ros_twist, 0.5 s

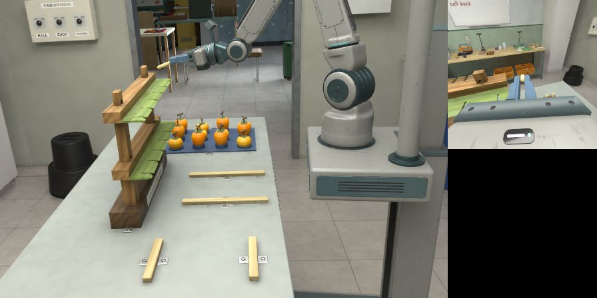R 599 -144 339, 98 -14 -15, -14 -99 3, 9. Base. Camera 211 1263 581, 16 -92 -36, -99 -15 -5

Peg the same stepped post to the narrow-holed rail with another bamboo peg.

twist: {linear: {x: -0.032, y: 0.157, z: 0.006}, angular: {x: 0.04, y: -0.54, z: 0.38}}
gripper: {position: 0.000}
cmd_vel: {linear: {x: 0.000, y: 0.000}, angular: {z: 0.000}}
